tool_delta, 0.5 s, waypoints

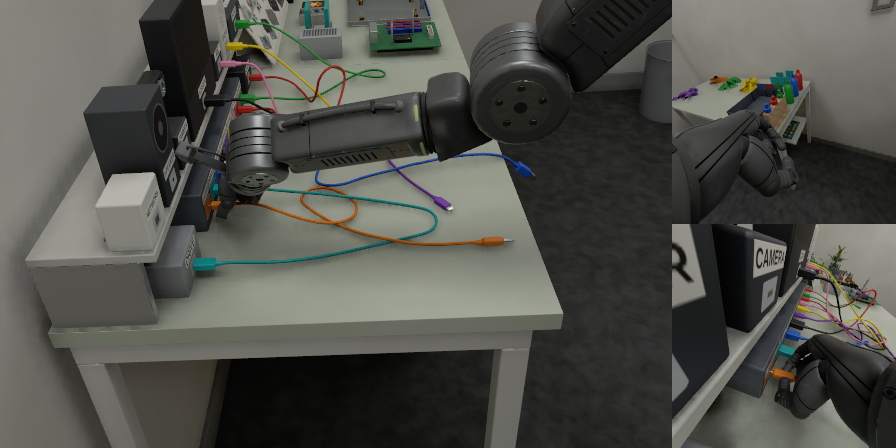R -196 516 775, -46 89 4, 9 0 100, 0, tips 12 34 89, 15 51 93, 5 38 52, -9 37 47, -18 35 43. L 399 275 -59, -35 87 36, 72 0 70, 4, tips 15 -27 91, 15 -51 92, 6 -36 62, -8 -34 56, -18 -33 50. Base. Camera 1317, -4 58 82, 100 6 0

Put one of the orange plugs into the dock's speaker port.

R509497503500503501500t507523481i508470473 L500499500
